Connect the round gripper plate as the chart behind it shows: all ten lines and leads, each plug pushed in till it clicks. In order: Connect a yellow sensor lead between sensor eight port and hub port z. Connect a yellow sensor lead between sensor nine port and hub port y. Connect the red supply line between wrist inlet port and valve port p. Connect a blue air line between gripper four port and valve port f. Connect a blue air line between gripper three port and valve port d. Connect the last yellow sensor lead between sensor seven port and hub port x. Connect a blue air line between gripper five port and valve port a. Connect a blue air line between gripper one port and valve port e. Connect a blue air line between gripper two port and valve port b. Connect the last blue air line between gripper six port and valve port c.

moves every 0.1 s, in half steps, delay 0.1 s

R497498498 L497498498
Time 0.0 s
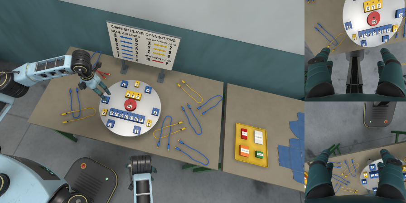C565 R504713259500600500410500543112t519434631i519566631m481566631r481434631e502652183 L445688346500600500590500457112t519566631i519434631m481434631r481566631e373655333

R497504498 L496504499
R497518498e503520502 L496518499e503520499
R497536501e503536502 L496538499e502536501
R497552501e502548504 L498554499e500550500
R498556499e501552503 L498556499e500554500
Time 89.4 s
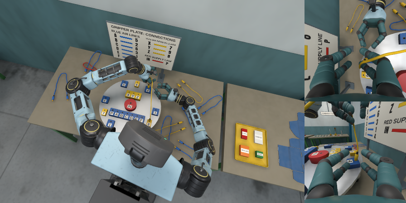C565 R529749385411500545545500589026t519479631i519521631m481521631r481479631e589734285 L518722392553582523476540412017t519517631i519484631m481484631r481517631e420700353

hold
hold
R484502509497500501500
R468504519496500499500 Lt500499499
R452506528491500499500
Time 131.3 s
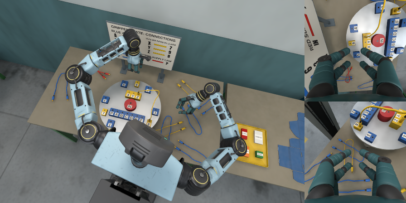C565 R561734343441577476465503594017t519483631i519517631m481517631r481483631e614704283 L493706394508600497467500406023t519520631i519481631m481480631r481519631e428677357

B506496490
B514490474
B523483458
B530478445
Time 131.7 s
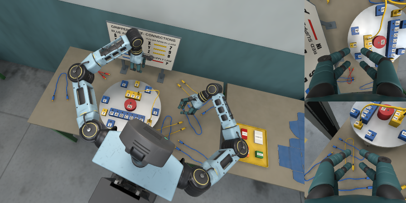C565 R569734342440577479470503595017t519483631i519517631m481517631r481483631e622704278 L504706397509600497462501408023t519520631i519481631m481480631r481519631e442677365

B534475439
B533475439
B529478446
B523484458
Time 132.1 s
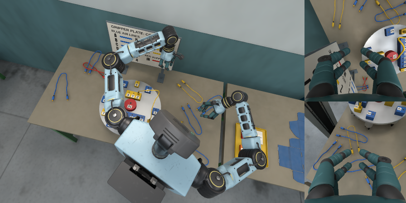C565 R602735336437577490488503599017t519483631i519517631m481517631r481483631e640704264 L548707402507600495446500416023t519520631i519481631m481480631r481519631e478677382

B514491475
hold
hold
hold
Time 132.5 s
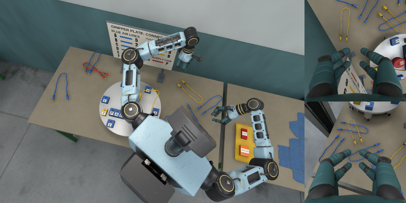C565 R612734332436577494495503600017t519483631i519517631m481517631r481483631e644704259 L562706401507600495440500420023t519520631i519481631m481480631r481519631e487677385

hold
hold
hold
hold
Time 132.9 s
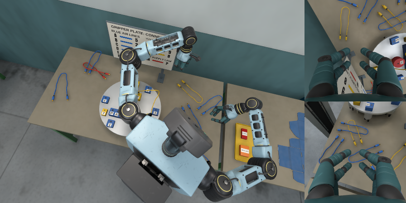C565 R611734333436577494494503600017t519483631i519517631m481517631r481483631e643704260 L561706402507600495441500420023t519520631i519481631m481480631r481519631e487677385

hold
R519502496504490491500t500497500i500503500m500503500r500497500 L503514502500502500500
R547508495506480480500 L514536507501504503500
R579512494511468469500i500502500 L527564514502506504500
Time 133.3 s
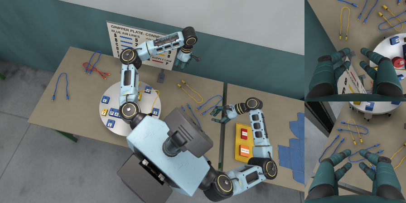C565 R613735332439579493491502600020t519482631i519518631m481518631r481482631e643703261 L561708402507600495440500420023t519520631i519481631m481480631r481519631e488677385

R599516490514460461500m500501500 L535586519502508504500
R608516484518454459500 L541606521505510503500
R608514479518452459500 L544622520505512503500
R603512476519452462500 L544634518505512503500e548546497
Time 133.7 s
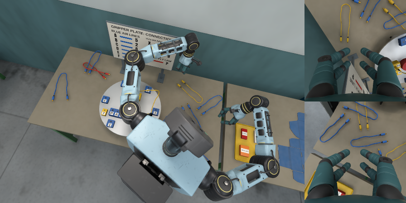C565 R633738330462592489465497593023t519480631i519519631m481520631r481480631e644699261 L569726406503600496435499424023t519520631i519481631m481480631r481519631e495684385

R598510473518454466500 L542638516505510503500e551546493
R597508467519452472500 L539640517508510503500e553548490
R597506460518448474500 L536638515506510502500e553552486
R599500447515440474500 L525628510506508502500
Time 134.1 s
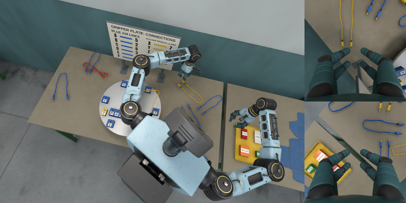C565 R648740326480598491442495581023t519480631i519519631m481520631r481480631e646696255 L575748409500600498431499427023t519520631i519481631m481480631r481519631e504692384

R593492435511436476500 L515614506
R573484429501438481500 L506596502
R548480429493446486500 L501580498
R525480442488460489500 L498558499
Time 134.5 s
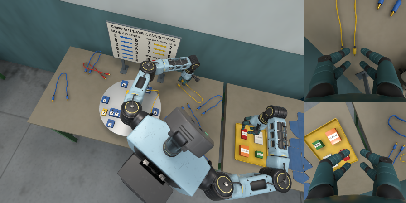C565 R664739315496600492416501554023t519480631i519519631m481520631r481480631e648694245 L578767410499600499429499429023t519520631i519481631m481480631r481519631e509700381

R509484458488474492500 L498540499
R502490475
R500494490497494498500 L498508499
hold
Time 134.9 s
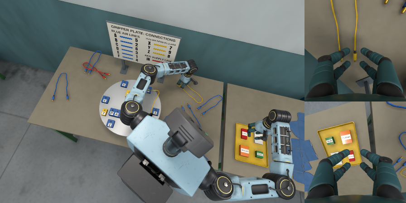C565 R667736308502599486409507540023t519480631i519519631m481520631r481480631e648693241 L578774410500600500429500429023t519520631i519481631m481480631r481519631e510702381

R498498499
hold
L497502498
L496516499
L494534501
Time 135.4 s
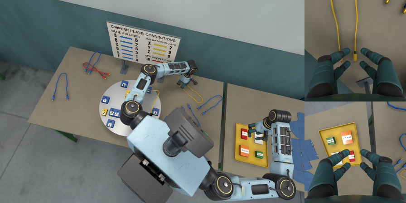C565 R667736308502599486409507540023t519480631i519519631m481520631r481480631e648692242 L578775410500600500429500429023t519520631i519481631m481480631r481519631e510703381

L496550502
L497554501
L498548499501500498500
L497536498
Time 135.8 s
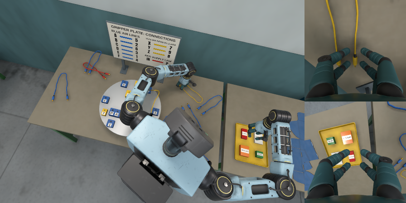C565 R667736308502599486409507540023t519480631i519519631m481520631r481480631e648693242 L578783411500600500429499429023t519520631i519481631m481480631r481519631e512707378

L497520498
hold
Lr500501501
hold
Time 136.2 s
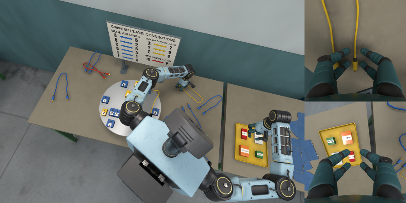C565 R667736308502599486409507540023t519480631i519519631m481520631r481480631e648692242 L578785411501600500429501429023t519519631i519480631m481480631r481519630e512708378

hold
Lt500496501i500504501m500504501r500497501
hold
Lm500504500r500496500
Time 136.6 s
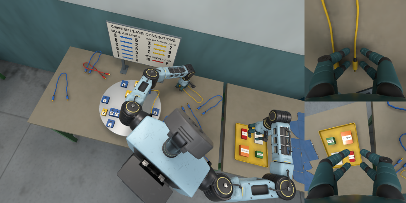C565 R667736308502599486409507540023t519480631i519519631m481520631r481480631e648693242 L578785410500600500429500429020t519518631i519482631m481482631r481518631e512708378

Lt500494500i500506500m500506500r500495500
Lt500494500i500506500m500506500r500495500
Li500506500m500505500r500495500
Lt500494500i500506500m500505500r500495500
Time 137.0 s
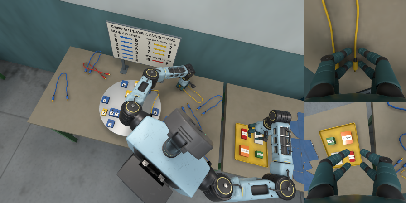C565 R667736308502599486409507540023t519480631i519519631m481520631r481480631e648693242 L578785411501600500429501429010t519513631i519487632m481486631r481514631e512708378

Lt500494500i500506500m500501500r500499500
Lt500494500i500506500
Lt500494500i500506500
Lt500494499i500506499
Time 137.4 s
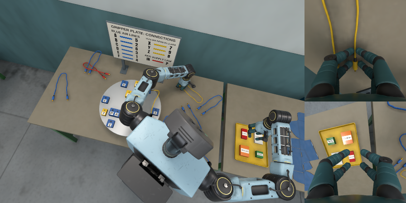C565 R667736308502599486409507540023t519480631i519519631m481520631r481480631e648693242 L578785411501600500429501429001t519508632i519491632m481486632r481514631e512707378

L496514499t500493499i500507499
Lt500494497i500509496m500507497r500493497
Lt500485493i500522489m500521491r500480491
Lt500477487i500533479m500532482r500469482
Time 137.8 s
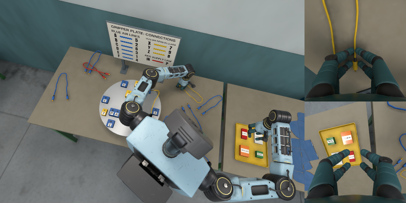C565 R667736308502599486409507540023t519480631i519519631m481520631r481480631e648693242 L578785410501600500429501429000t519507632i519491632m481488631r481512631e512708378

Lt500475484i500536475m500534478r500466479
hold
Lt500475485m500533479
Li500535476
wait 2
R501500498500498500500 L496496499
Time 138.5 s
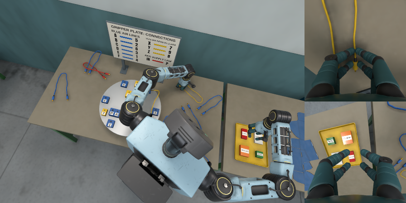C565 R667736308502599486409507540023t519480631i519519631m481520631r481480631e648693242 L578785410501600500429501429000t519507631i519492631m481489631r481511631e512708378

R504502493500496500500 L494476498501500498500e487484513
R509504487500494500500e501494491 L492452494502500497500e468470519
R511502481500494500500 L487430487507500493500
R511502476500492500500 L479420478511500488500
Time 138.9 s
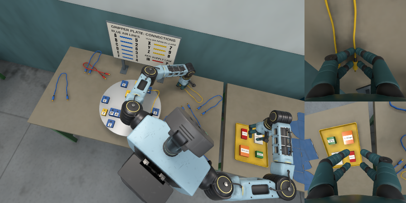C565 R669737306502599486407507537023t519480631i519519631m481520631r481480631e648692240 L578779410502600502429503429000t519507631i519492631m481489631r481511631e507704381

R513504477498492499500 L473416472514500483500
R515506479498490499500 L465416466516500477500
R516506480498490499500 L460418463519500472500
R515506479500490500500 L455420460520502470500
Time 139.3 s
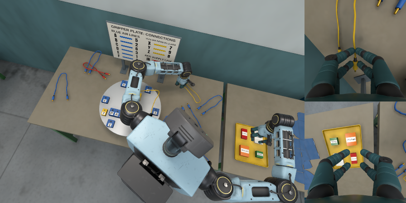C565 R671738303503599486405507532023t519480631i519519631m481520631r481480631e648692237 L573765405515598512431520431000t519507631i519492631m481489631r481511631e489698385

R513504480500492500500 L452420460520502470500
R511504483500494500500 L453426463519502472500
R509502487500494500500 L456434468518502474500
R506502492 L462444474516502477500
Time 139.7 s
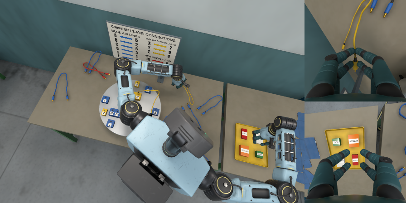C565 R674739300503599486404507527023t519480631i519519631m481520631r481480631e648692235 L565751399533591524435540435000t519507631i519492631m481489631r481511631e471694383

R503500495 L467454478513502480500
L479470485
hold
hold
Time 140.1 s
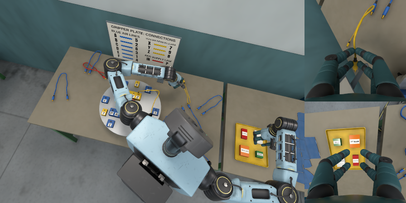C565 R674739299503599486404507527023t519480631i519519631m481520631r481480631e648692235 L561745396541587529439550438000t519506631i519492631m481489631r481511631e462692380

hold
hold
hold
hold
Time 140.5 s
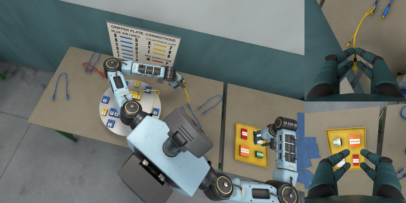C565 R674739299503599486404507527023t519480631i519519631m481520631r481480631e648692235 L561745396541587529439549438000t519506631i519492631m481489631r481511631e462692380

hold
L502498497500502500500 B500500502
L507498497 B500501503
L511500495501502498500 B500501504
L512500493501502498500 B500501506
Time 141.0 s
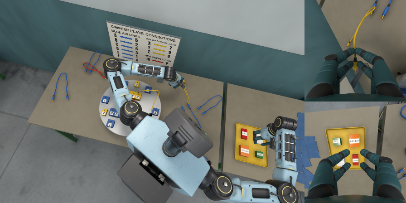C565 R674739301503599486404507526023t519480631i519519631m481520631r481480631e648692236 L561745396541587529439550439000t519506631i519492631m481489631r481511631e462692380

L516500491500504500500e519496508 B500501508
L518498491500504500500 B500502509
L524498490500506500500 B501502509
L525498488 B501502511
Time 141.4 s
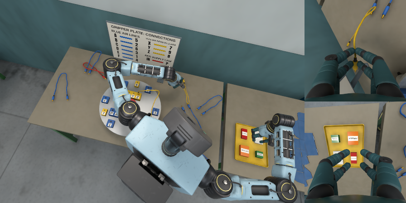C565 R673739305504599486403507523023t519480631i519519631m481520631r481480631e648692240 L561745397541587529439550439000t519506631i519492631m481489631r481511631e462692380

L529500486498506499500 B500503512
L532498485499506497500 B500503513
L534498482501508498500 B500503514
L537498481501508498500 B500503516
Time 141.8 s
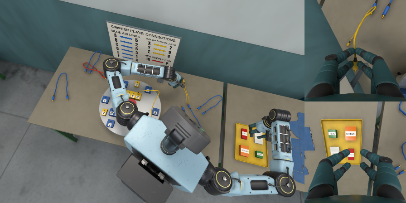C565 R670739312504599486402507519023t519480631i519519631m481520631r481480631e648692245 L560745397541586529439550438000t519506631i519492631m481489631r481511631e461693380

L541500482500508500500 B501503517
L544500482500508500500 B501504518
L547500481500510500500 B500504518
L546498478500510500500 B500504519
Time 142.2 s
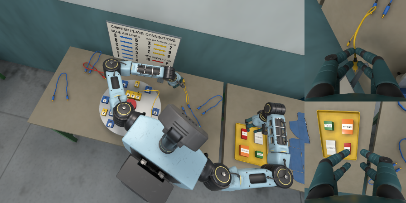C565 R666739321505599486401507514023t519480631i519519631m481520631r481480631e648692254 L561745397541587529439549438000t519507631i519492631m481489631r481511631e461694380

L547498477501510498500 B501504520
L550498476501510498500e548500511 B501504521
L555500477501512498500 B500504522
L556498475500512500500 B500505522
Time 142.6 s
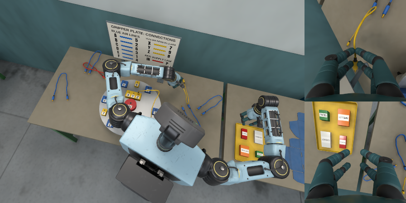C565 R661739331506599487401507508023t519480631i519519631m481520631r481480631e647692263 L560746397541586530439550438000t519507631i519492631m481489631r481511631e461694380

L557496473500512500500 B501505522
L556498475500512500500 B501505523
L558498474499512497500 B500505524
L560498473499512497500 B500505524
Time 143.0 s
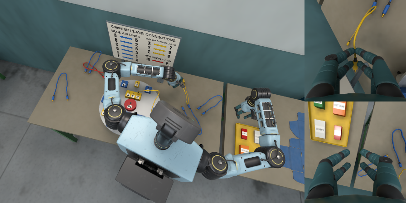C565 R655739343507599487400507501023t519480631i519519631m481520631r481480631e646692273 L560745397540587529439549438000t519507631i519492631m481489631r481511631e461695379

L561498471501512498500 B501505524
L561498471501512498500e557498505 B501505524
L562500472500512500500 B500505524
L560498473500512500500 B500505525
